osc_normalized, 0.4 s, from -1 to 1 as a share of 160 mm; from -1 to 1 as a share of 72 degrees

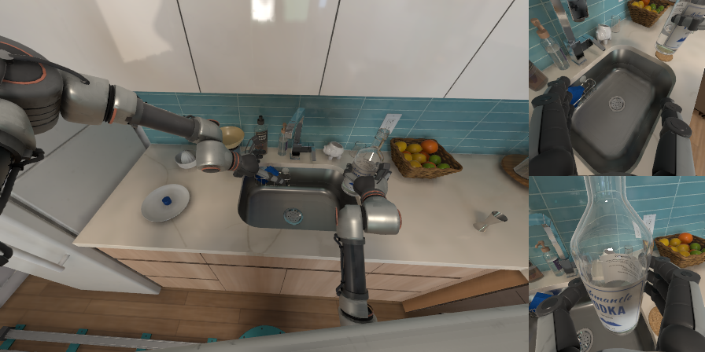R 549 -395 229, 92 -34 -20, -35 -94 0, 73, tips 0 -46 144, 23 42 146, 0 44 146, -23 43 146. L 602 -69 214, 35 -74 -57, -91 -42 0, 126, tips 0 76 145, 23 -74 147, 0 -74 147, -23 -74 147. Base. Camera 130 -8 675, 68 -6 -73, -9 -100 0

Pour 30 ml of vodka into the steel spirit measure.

[0.000, 0.000, 0.000, 0.000, 0.000, 0.000, 0.08, 0.000, 0.000, 0.000, 0.000, 0.000, 0.000, 0.000, 0.000, 0.000, 0.000, 0.000, 0.000, -0.003, -0.004, -0.002, 0.000, 0.000, 0.000, -1.00, 0.000, 0.000, 0.000, 0.000, 0.000, 0.000, 0.000, 0.000, 0.000, 0.000, 0.000, 0.000, -0.020, -0.138, -0.030]
